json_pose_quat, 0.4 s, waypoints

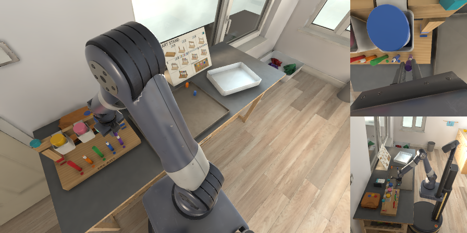R 467 170 167, 16 7 -98, 39 -92 0, 18. Base. Camera 4 116 784, 51 -31 -80, -52 -86 0
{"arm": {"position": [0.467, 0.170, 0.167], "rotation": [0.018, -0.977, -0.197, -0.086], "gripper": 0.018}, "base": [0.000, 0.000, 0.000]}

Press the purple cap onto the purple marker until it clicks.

{"arm": {"position": [0.467, 0.168, 0.167], "rotation": [0.018, -0.976, -0.197, -0.086], "gripper": 0.009}}
